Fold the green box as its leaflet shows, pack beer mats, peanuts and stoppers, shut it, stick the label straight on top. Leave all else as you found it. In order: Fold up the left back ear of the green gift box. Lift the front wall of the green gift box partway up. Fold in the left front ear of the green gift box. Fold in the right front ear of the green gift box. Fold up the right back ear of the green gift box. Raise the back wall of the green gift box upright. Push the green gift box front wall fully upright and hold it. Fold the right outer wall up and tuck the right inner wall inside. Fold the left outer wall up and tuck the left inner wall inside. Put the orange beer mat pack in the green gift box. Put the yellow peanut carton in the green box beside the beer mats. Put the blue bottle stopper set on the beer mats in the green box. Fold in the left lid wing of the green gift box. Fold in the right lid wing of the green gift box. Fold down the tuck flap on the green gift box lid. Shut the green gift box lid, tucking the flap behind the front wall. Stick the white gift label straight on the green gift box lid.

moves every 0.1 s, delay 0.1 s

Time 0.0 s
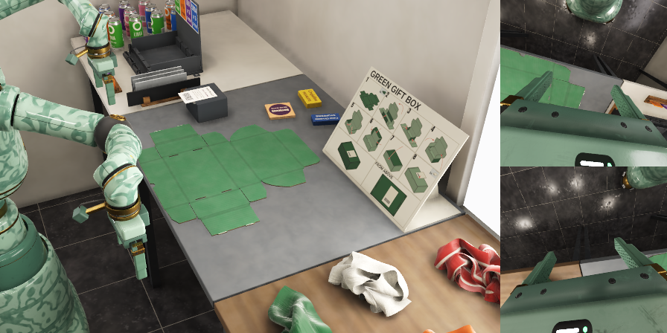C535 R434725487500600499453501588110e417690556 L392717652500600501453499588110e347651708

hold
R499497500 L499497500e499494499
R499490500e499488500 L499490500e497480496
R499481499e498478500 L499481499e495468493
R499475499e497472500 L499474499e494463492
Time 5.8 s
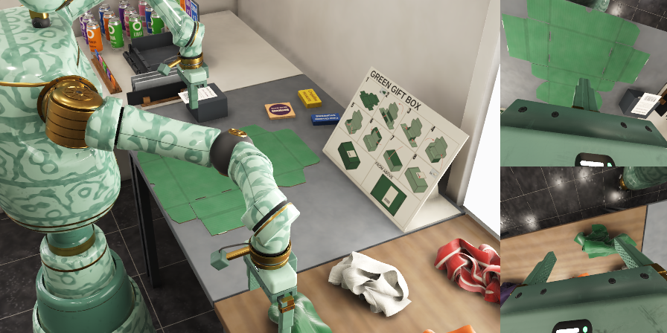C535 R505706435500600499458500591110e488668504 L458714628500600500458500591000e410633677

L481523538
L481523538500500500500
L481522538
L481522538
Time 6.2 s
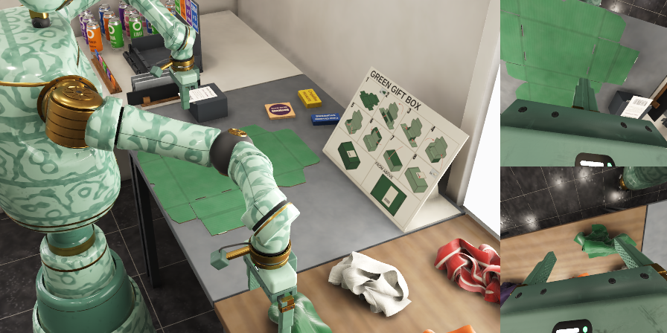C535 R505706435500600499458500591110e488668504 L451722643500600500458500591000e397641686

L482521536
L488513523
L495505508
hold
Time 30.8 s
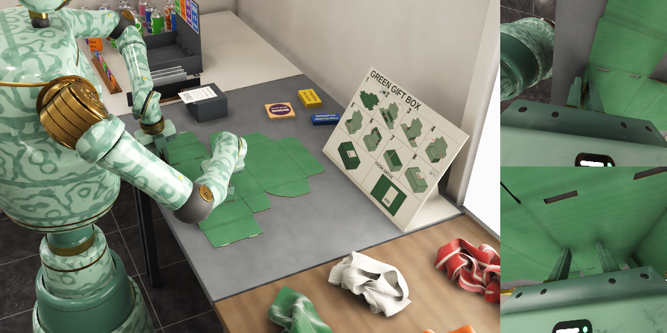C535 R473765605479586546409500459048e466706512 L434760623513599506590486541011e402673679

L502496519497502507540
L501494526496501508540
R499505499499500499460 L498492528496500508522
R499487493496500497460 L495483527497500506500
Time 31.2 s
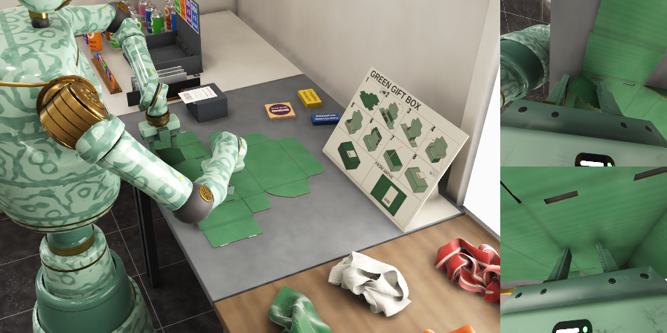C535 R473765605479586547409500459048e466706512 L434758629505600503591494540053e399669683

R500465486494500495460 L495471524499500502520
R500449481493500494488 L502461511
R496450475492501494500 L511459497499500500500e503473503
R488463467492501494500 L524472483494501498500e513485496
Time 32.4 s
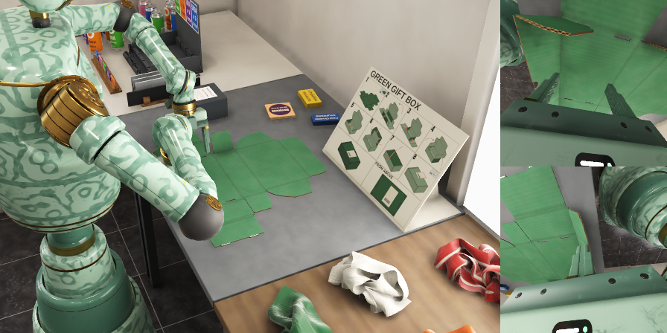C535 R452741562502598519409510460000e473693485 L456752619510597477592500540086e404666680

R483532473491501494500 L501536496
R491541486492501495500 L500527499
R497542496494501495500 L500517500
R499527499496500497500 L500508500
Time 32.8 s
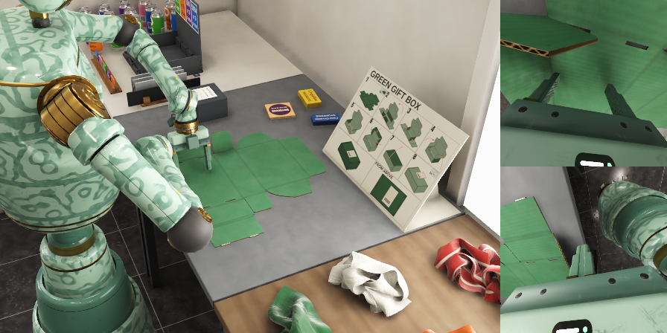C535 R446752553510599509409513460000e467698481 L456764618510597477592500540086e405676676

hold
R500500500 L499502500499500500500
hold
hold
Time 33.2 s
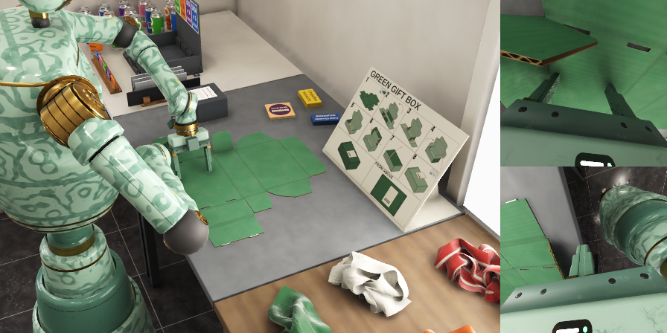C535 R446759553512599506409514460000e465701483 L456766618511597476592500540086e405677675

R508502503500501500540 L499504500
R516505507500501500540 L499505500
R521504514500501500540
R522501520500500500540
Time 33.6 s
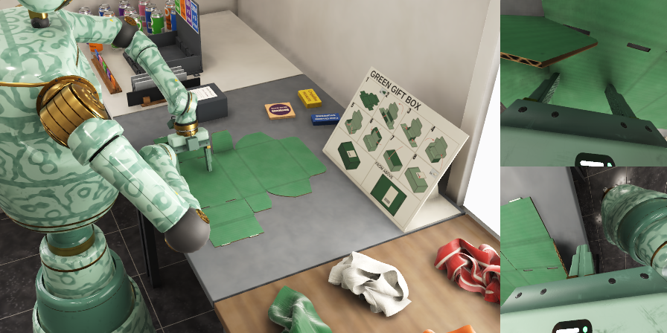C535 R449760554512599506409514461000e466701484 L456766618511596476592499540086e405677675

R517500526499500502540
R512499530499500504540
R505499533499500504540
R500499533499500502516
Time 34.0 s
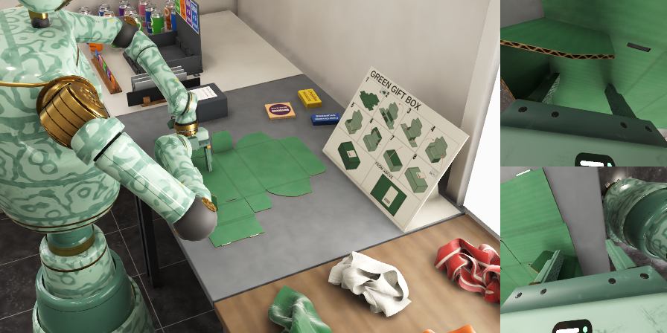C535 R456761566509600504409510461093e469701493 L456766618511597476592499540086e405677675

R494499532500500499500
R490499528502500497460
R495499520502500496460
R503498510501500497463
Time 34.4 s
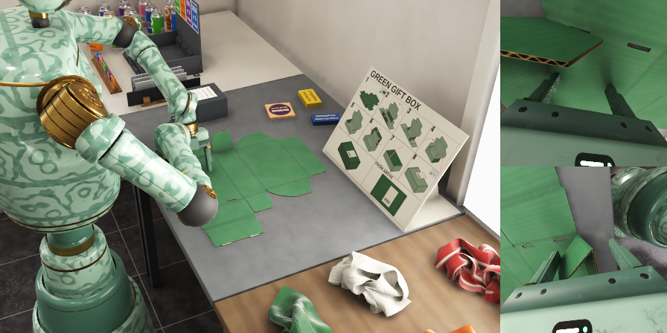C535 R454761578510599505409511461075e469703506 L456766618511596476592499540086e405677675

R506498503
R504500501501500499460
R501501500500500500490
R500500499500500500486
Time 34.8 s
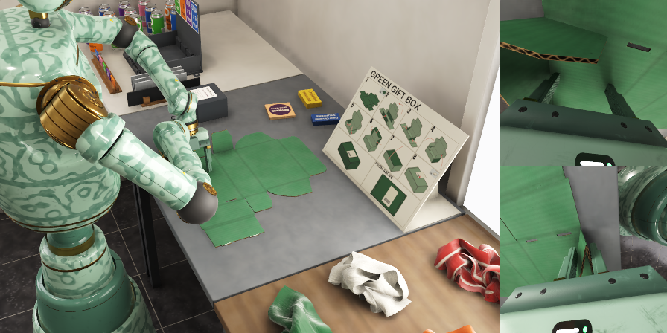C535 R455760580513599506409514461016e469703508 L456766618511596476592499540086e405677676

hold
hold
hold
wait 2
R511497489497499506540
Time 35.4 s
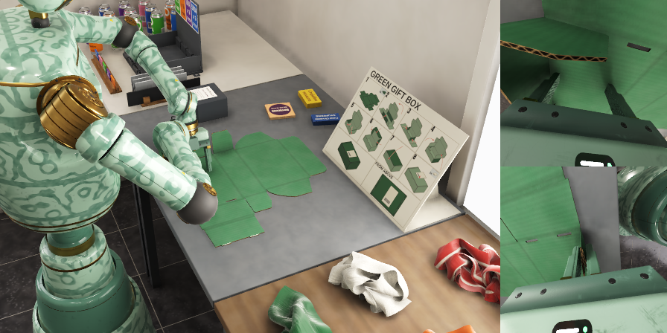C535 R455760580513599506409514461011e469703508 L456766618511596476592499540086e405677676

R521493477495500511540
R526489469496502510539
R524489469498504506460 L499506500
R522492480499510503460 L499508500
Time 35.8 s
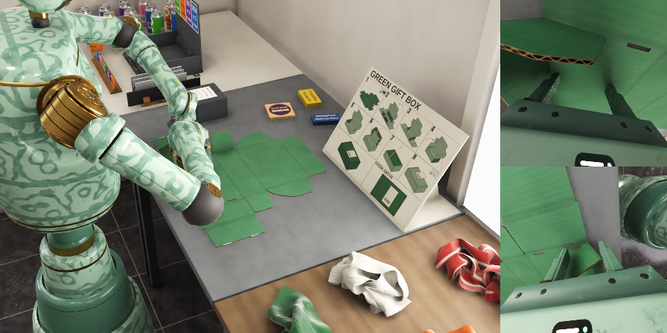C535 R462758572502600501408502462055e473698501 L456766618511596476592500540086e405677676

R519496492499516501460 L500510501
R519498499499519500500
R520499500500519500500
R520500500500519500500
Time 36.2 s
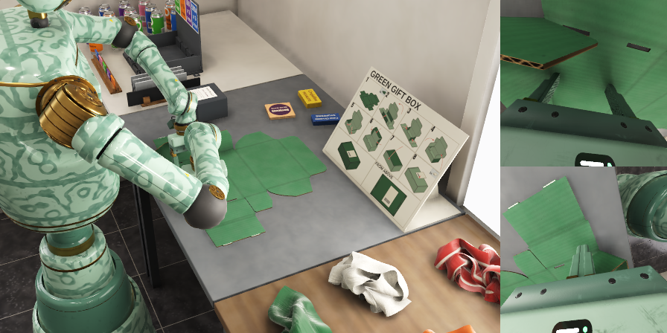C535 R470755566500600500402500481000e475695495 L456766618511596476592499540086e405677675

R519500501500519501500
R520499502500519501500
R520499501500519500500
R520500501500519500500
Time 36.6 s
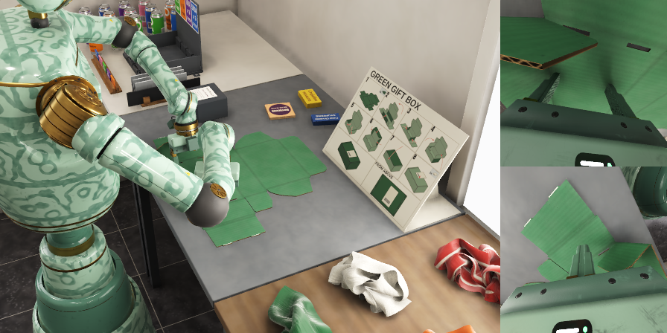C535 R478755566499600500400499509000e476693495 L456766618511596476592499540086e405677675

R520500501500519500500
R520500502500519500500
R519501503500519500500
R519502503500518500500
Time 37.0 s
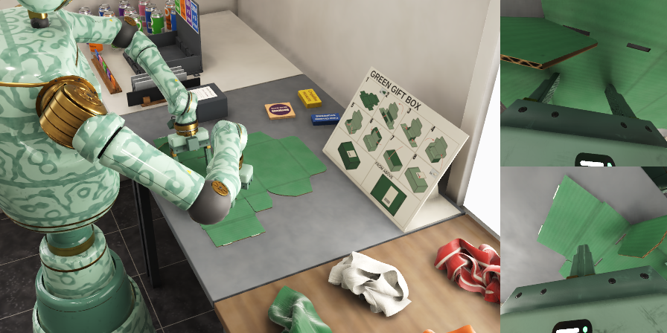C535 R486755566500600501407500536000e477692496 L456766618511596476592499540086e405677675

R520502503500518500500
R520502503500519500500
R519503503500519500500
R519503504500519500500
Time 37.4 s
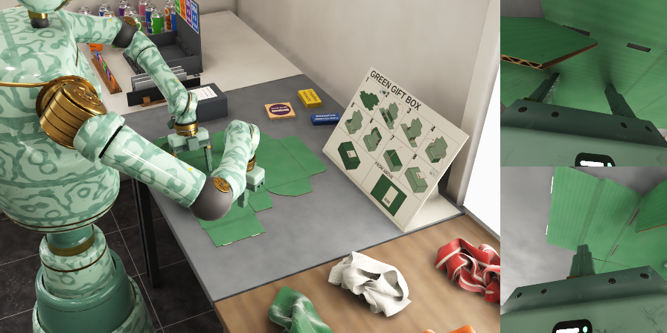C535 R494755567500600501420500560000e477691498 L456766618511596476592499540086e405677675

R519503504500519500500
R520503504500519500500
R519504504500518500500
R519504505500519500500
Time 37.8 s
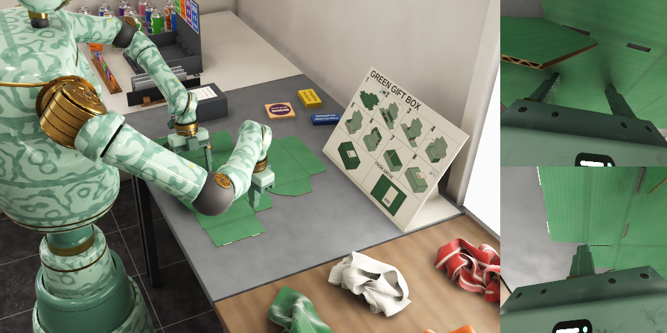C535 R502757569500600500440500580000e478691502 L456766618511596476592499540086e405677675

R518503504500518500500
R512502503500511500500
hold
hold
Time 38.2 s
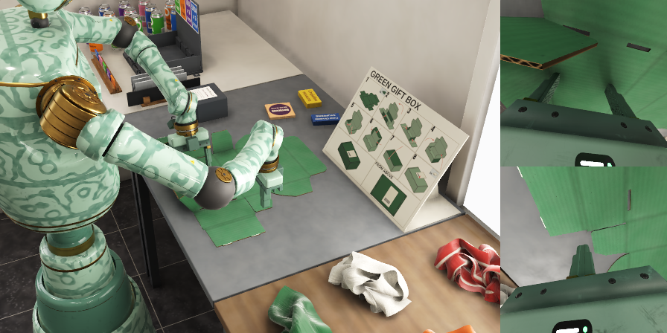C535 R508758570500600500460500592000e478691506 L456766618511596476592500540086e405677675

hold
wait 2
R502501501
hold
hold
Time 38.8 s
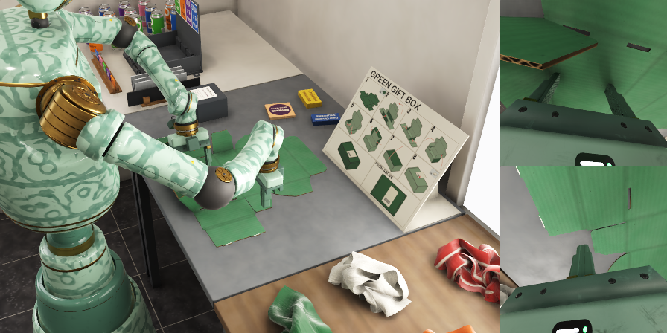C535 R508758570500600500460500592000e478691506 L456766618511596476592500540086e405677675

hold
R501513502
R500525503
R500525503
R500517503
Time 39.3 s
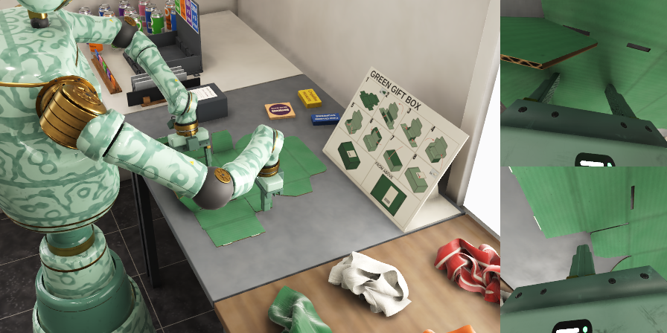C535 R508763571500600500460500592000e477693508 L456766618511596476592500540086e405677675

R499508505
R497503509
R497500510 L500510501
R498495507502500501500
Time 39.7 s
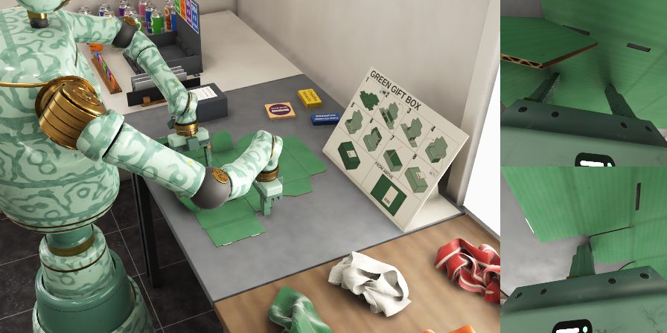C535 R508766572500600500460501592000e476694511 L456766618511597476592499540086e405677675

R499491504508500503500
R499488504515500506500
R498487506519500508500
R497484508519500509500
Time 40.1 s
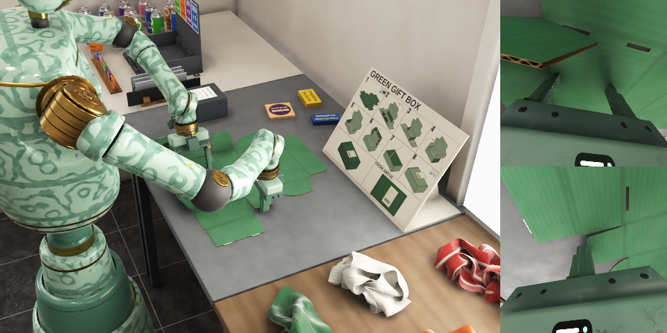C535 R507764573497599509461490591000e476694506 L456766618511596476591500540086e405677676

R495483512517499508500
R493484516515499507500
R490487523510500504500
R488492529504500502500
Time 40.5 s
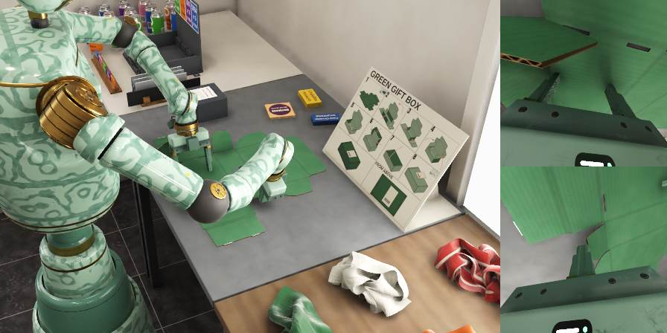C535 R506757577486593533462464585000e475695499 L456766618511597476591499540086e405677675

R487500532499500500500
R486509532495500498500
R487515530492500497500
R490518526491500496500
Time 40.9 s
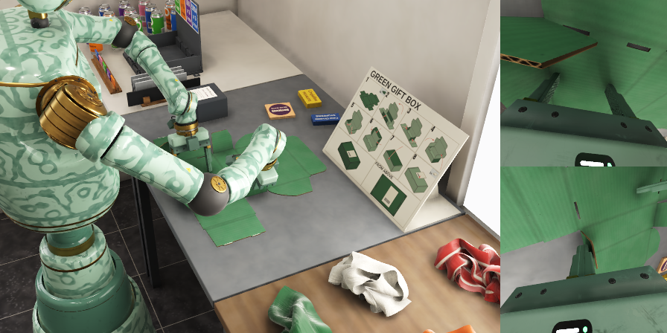C535 R501756587485593535463462585000e475696508 L456766618511596476591499540086e405677675

R494519518490500495500
R496518511490500495500
R499512505493500497500
R500504502496500498500
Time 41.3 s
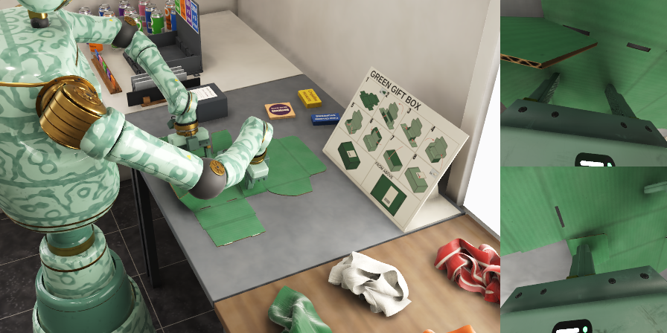C535 R497764597492598520461478589000e473696522 L456766618511596476591499540086e405677675

R502485498497500499500
R503468494497500499500
R505458491496500498500
R508459490493500498500
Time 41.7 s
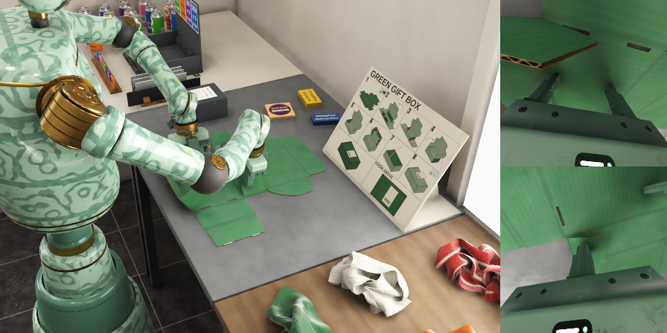C535 R497760597494599515460484590000e475694522 L456766618511596476591499540086e405677675

R518469493488500501500
R525482497486500504540
R520503500490500504500 L500511501
R509522500 L500512501
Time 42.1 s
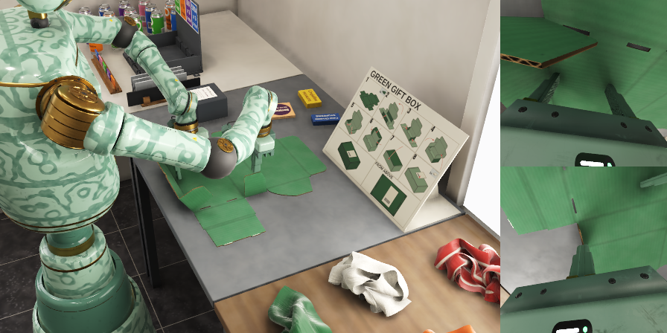C535 R503745593494600500460497592000e479684528 L456766618511596476591499540086e405677675

R503532500 L500513500
R503531500
R503520501
hold
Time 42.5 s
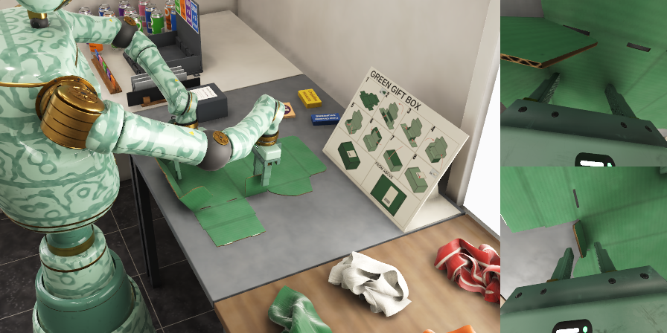C535 R505754593492600497460500592040e476686534 L456766618511596476591499540086e405677675

hold
R502501500500500499460
hold
hold
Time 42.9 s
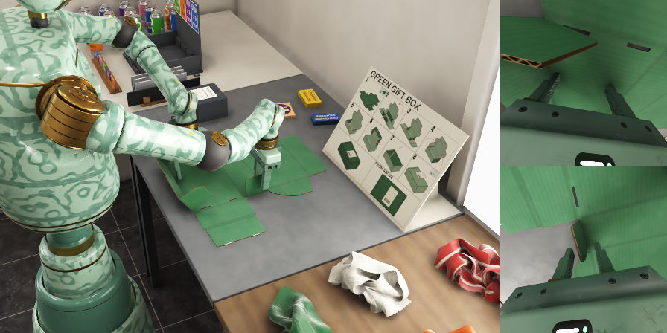C535 R506757593492600497460500592037e475687534 L456766618511596476591499540086e405677675

L499513501
hold
hold
R497496498503500493506
R492491495506500486500
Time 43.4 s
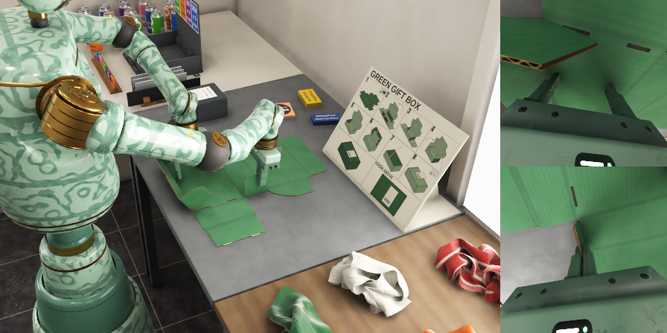C535 R506758593492600497460499592002e475687534 L456766618511596476592499540086e405677675

R486489492507500483500
R482490492507500485500
R478493491505500489500
R475498491503499494506
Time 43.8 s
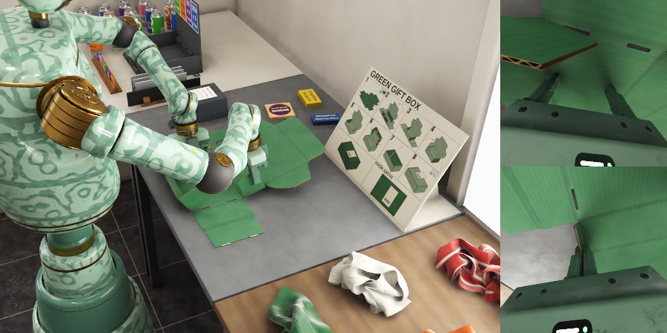C535 R501754591517598507461500592003e477691517 L456766618511596476592500539086e405677675

R472504490501499498500
R471509490500499500500
R472515490
R474520491
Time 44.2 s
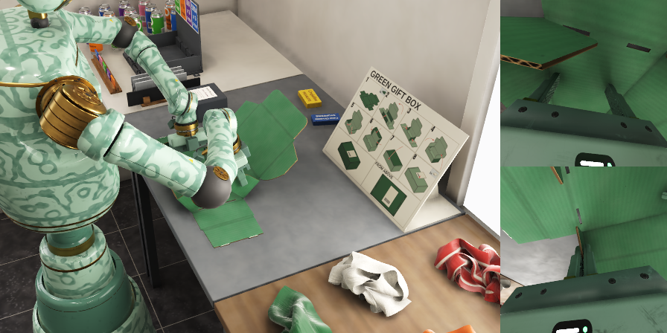C535 R492753587527596511461500592003e476694510 L456766618511596476592500539086e405677675

R477523492
R481524494
R485524495
R487523496
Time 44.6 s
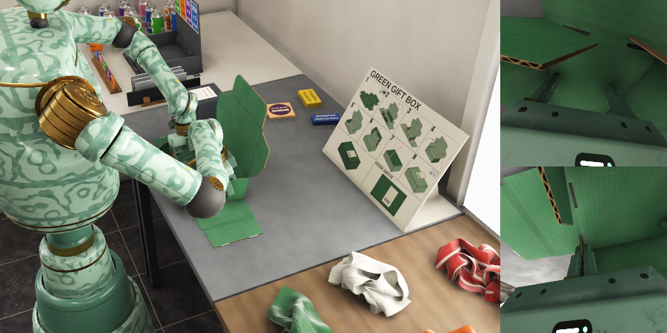C535 R484759583526596510460501592003e473698507 L456766618511596476592499539086e405677675

R492516499
R496509500
hold
hold
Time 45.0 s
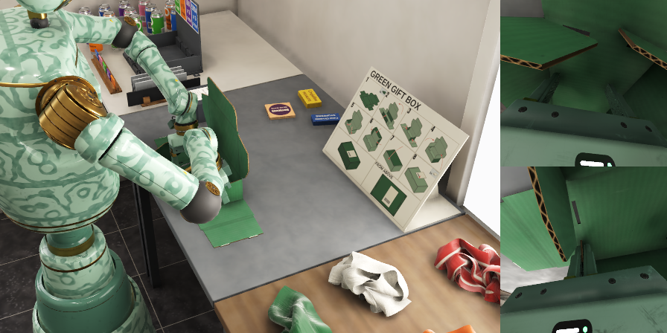C535 R481764582526596510460501592003e471700506 L456766618511596476592499539086e405677675

R498505501500500503490
R498506501
R498509501
R498512501 L500509502
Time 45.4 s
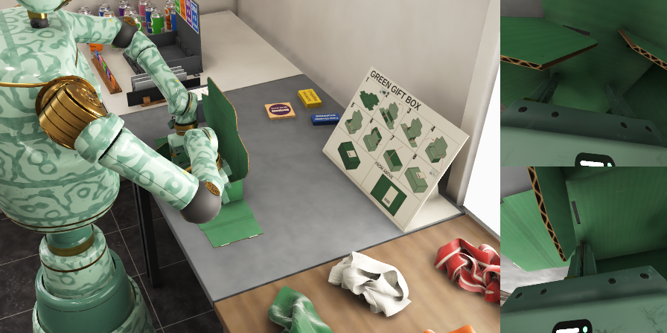C535 R481764582526596510460501592002e471700506 L456766618511596475592499539086e405677675

R498513501 L500492502
L500471502
L501453501e500469512
L500449501
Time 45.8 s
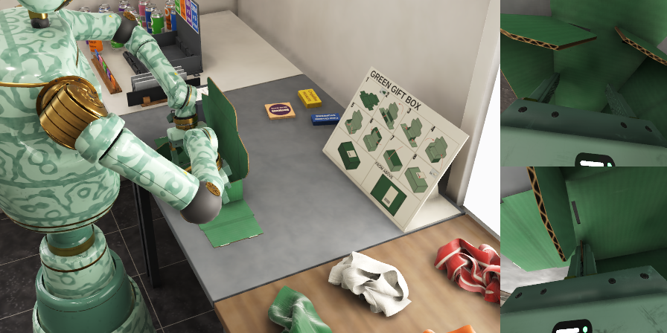C535 R481764582526596510461501592002e471701506 L456758618511596476592500540086e405674677

L500450501
L501451501501500501524
L506453502503501502500
L512456504505501503500
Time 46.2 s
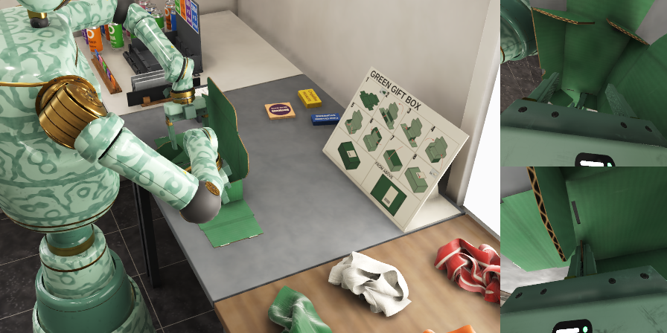C535 R481764582526596510461501592002e471700506 L456737618511597477592499540103e404661681

L521464507509502505500
L528473510513502506500
L531484511510501505500
L526495511
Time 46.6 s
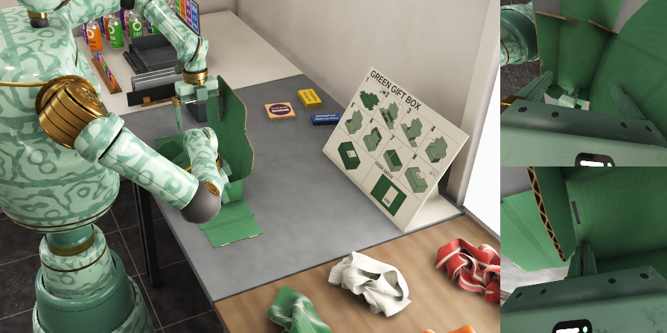C535 R481764582526596510461501592002e471700506 L465722621504599491592500538110e412648677

R498513501500499502500 L499507510
L470515508
L454520506
L452522506
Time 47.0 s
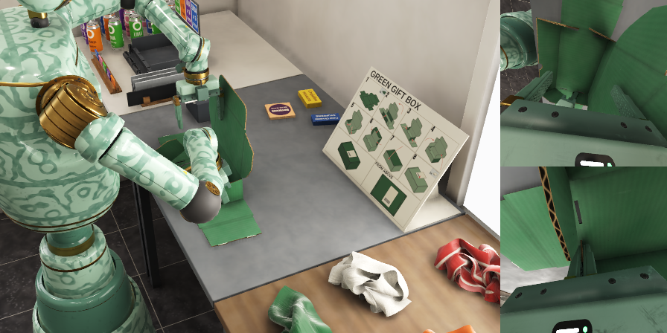C535 R481764582526596510461501592002e471700506 L461726624503600492592500538110e412648677

L455524508503499497500
L457526512507497494500
L459528515509496492500
L464527515509496492500
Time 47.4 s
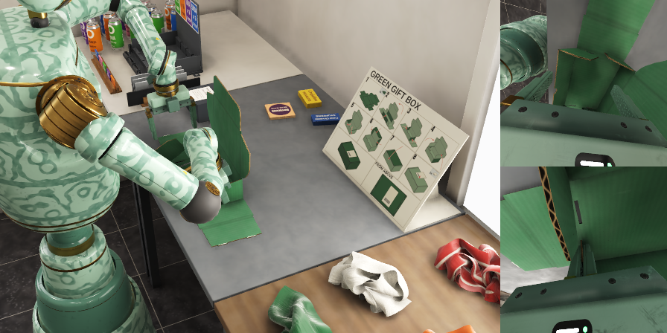C535 R481764582526596511461501592002e471700506 L442736628510599499591491540110e401652684

L478518509506497495500
L493507504
hold
hold
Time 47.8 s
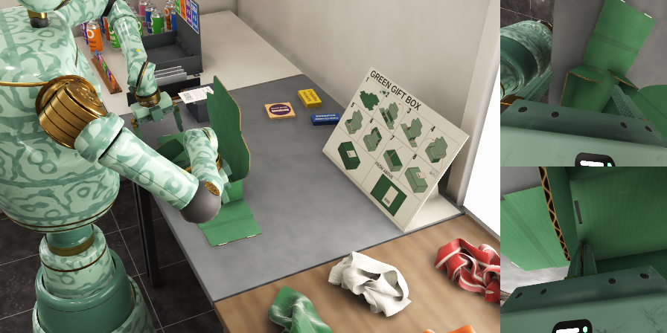C535 R481764582526596511461501592002e471700506 L433742632516598507589482543110e395658687

hold
hold
L503508502500501500500
L505516504500502500500
L505521505500502500500
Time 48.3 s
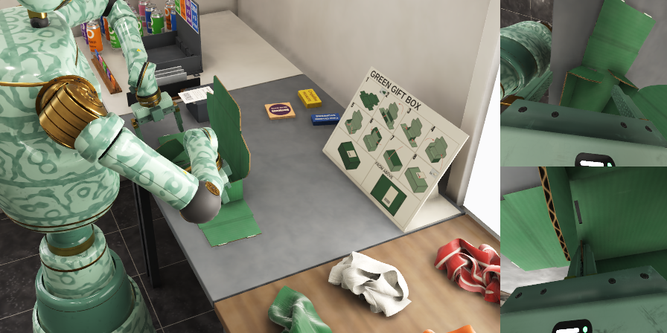C535 R481764582526596511461501592002e471700506 L434743632516598507589482542110e395658687

L506519505499502500500
L511512506
L516504507500501500500
L518500507
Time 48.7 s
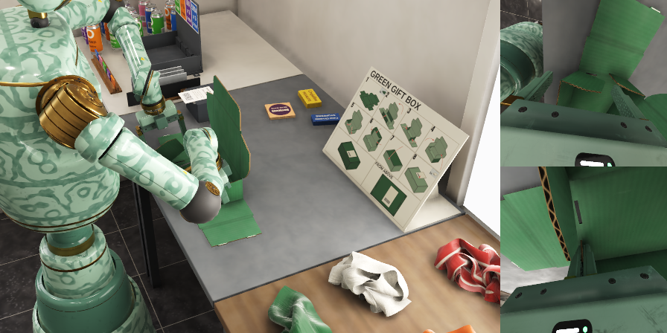C535 R481764582526596510461501592002e471700506 L436750634516598506590483540110e395662686

L519500507
L519500507e508495497
L518502506
L512509505
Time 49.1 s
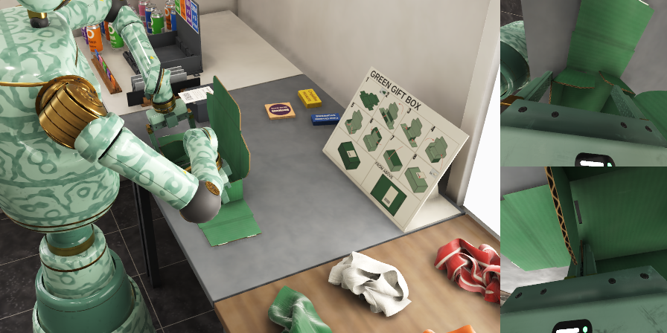C535 R481764582526596510461501592002e471700506 L443750637516599506590483539110e398661685

L505515502
L502513501
hold
hold
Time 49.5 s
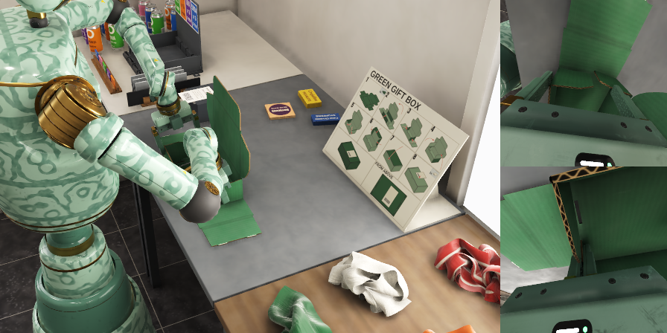C535 R481764582526596510461501592002e471700506 L446752638517598506590481539110e399662684

hold
R499507500 L502510501499500503496
R500502501 L502512501
R501501501 L501512501
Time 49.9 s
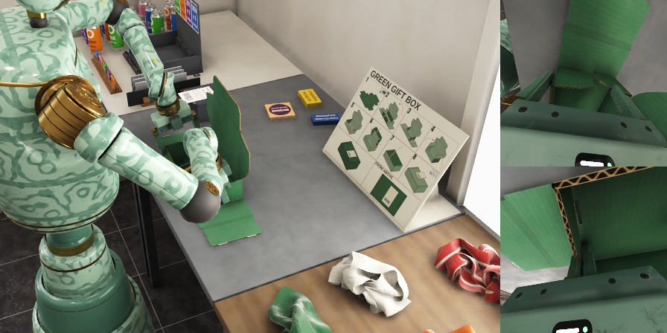C535 R481764582526596510461501592002e471700506 L447753638519598507590479539106e399663684

R501501501500499503530
hold
hold
R501500501
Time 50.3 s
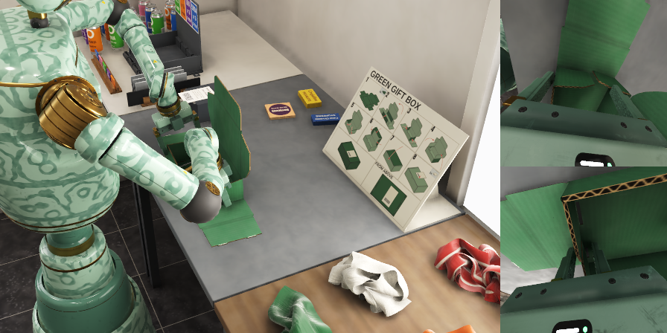C535 R481764582525596510460501592032e471700506 L447753638520598508589478539106e399663684

R500497500
R497480499499501503500
R494462498498502506500
R492453496497503508500e517478502
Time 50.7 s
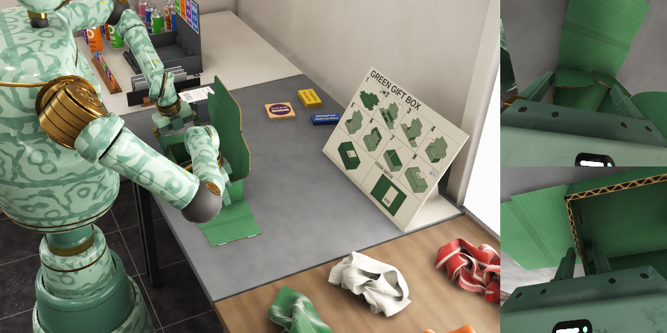C535 R480760582523597510461500592032e472699506 L447753638521598508589478539106e399663684

R494455492496503508500
R501471477495502508500
R507489462496501509468
R512501453496501509500
